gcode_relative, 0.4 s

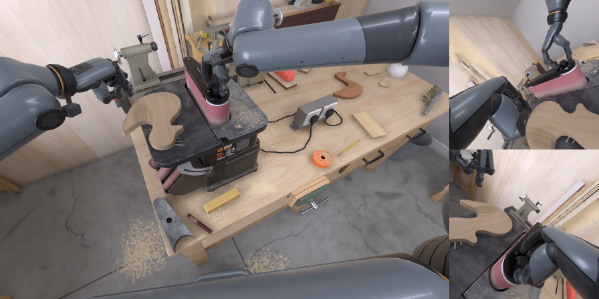R 607 -43 1212, -1 0 -100, 85 52 -1, 35, tips 17 21 123, 26 73 124, 6 73 124, -15 73 121. L 584 198 1232, 34 -24 -91, -74 53 -42, 0, tips 23 -44 81, 24 -48 124, 6 -44 75, -13 -40 67. Base. Head -7 54. Camera 122 -9 1579, 58 -7 -81, -12 -99 0

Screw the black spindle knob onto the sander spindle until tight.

T1 G91 G1 X1.0 Y-0.2 Z-0.1 A0.1 B-0.6 C34.9 S35.5
T2 G91 G1 X-0.2 Y1.3 Z0.3
